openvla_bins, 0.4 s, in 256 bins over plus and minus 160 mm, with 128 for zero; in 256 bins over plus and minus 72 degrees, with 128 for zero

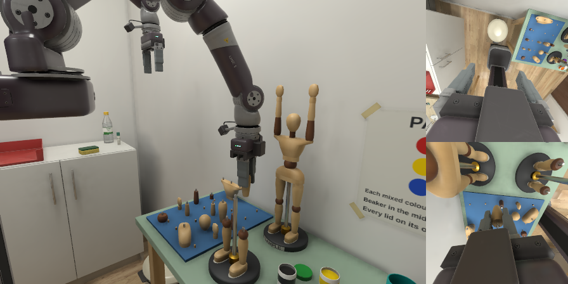R 93 106 631, 1 98 22, -59 18 -79, 26. L -229 -278 872, 0 98 21, 61 16 -77, 94. Base. Camera 400, 0 -98 -21

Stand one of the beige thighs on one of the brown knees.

118 93 64 128 127 128 1 128 128 128 128 128 128 255 128 128 128
